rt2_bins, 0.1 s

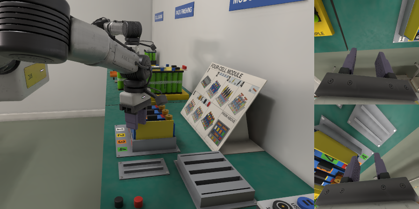R 449 -252 887, 1 1 -100, -61 -79 -1, 36. L 460 200 989, 0 0 -100, -20 -98 0, 46. Base. Camera 413 -902 1164, 15 94 -32, 99 -15 2

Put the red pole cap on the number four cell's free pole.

0 127 108 124 128 128 127 158 128 128 128 128 128 128 130 128 128 128
